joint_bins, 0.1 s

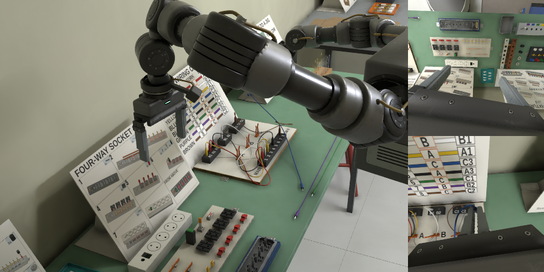R joints 76 36 -86 58 -42 -12 -97, 775 -352 161, 60 12 -79, 32 -94 11, 8. L joints 150 51 -142 103 -83 32 127, 450 470 429, 0 0 -100, 0 100 0, 110. Torso joints 800. Base. Camera -252 1170 998, 56 -67 -49, -78 -62 -5

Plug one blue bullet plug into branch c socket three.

122 123 130 122 139 128 130 0 128 128 128 128 128 128 128 255 128 128 128 128
